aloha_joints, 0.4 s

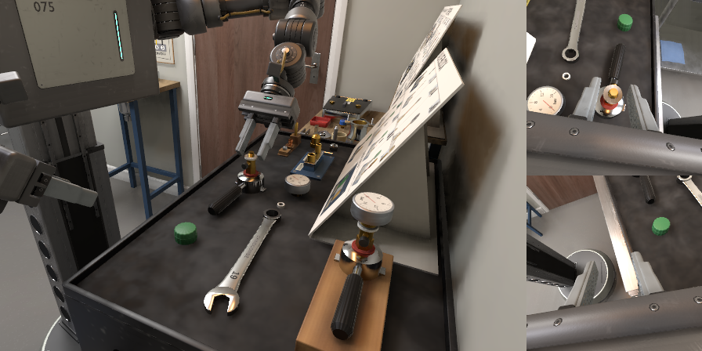R joints 67 62 -56 122 -67 26 -119, 420 -215 102, -7 74 -67, 100 10 0, 46. L joints 104 44 -119 119 -20 7 -96, 491 92 80, 11 -75 -66, -99 -14 -1, 36. Torso joints 768. Camera 845 -392 337, -49 74 -46, 82 57 4
[1.824, 0.760, -2.071, 2.081, -0.351, 0.116, -1.674, 0.33, 1.172, 1.078, -0.970, 2.131, -1.164, 0.460, -2.072, 0.42, 0.768]

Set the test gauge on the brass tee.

[1.870, 0.753, -2.054, 2.086, -0.397, 0.132, -1.572, 0.58, 1.172, 1.079, -0.970, 2.131, -1.164, 0.461, -2.073, 0.42, 0.768]
